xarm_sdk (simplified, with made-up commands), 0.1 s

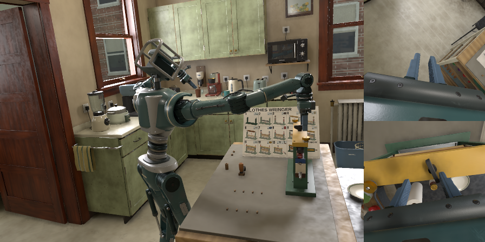R 421 -643 274, 1 1 -100, 73 68 1, 62. L 531 392 386, 63 -16 -76, -25 -97 0, 20. Base. Camera -687 -1459 655, 49 84 -23, 85 -52 -10
right.set_servo_cartesian([421.1, -642.7, 274.3, 179.5, 0.1, 133.1])
right.set_gripper_position(482)
left.set_servo_cartesian([531.3, 392.1, 385.7, -179.7, -40.3, -14.6])
left.set_gripper_position(154)
base.move(0.0, 0.0, 0.0)

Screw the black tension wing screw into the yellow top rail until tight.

right.set_servo_cartesian([424.6, -629.0, 274.3, 179.7, 0.0, 134.3])
right.set_gripper_position(481)
left.set_servo_cartesian([530.9, 392.0, 385.9, -179.7, -40.3, -14.6])
base.move(-0.1, 0.0, 0.0)
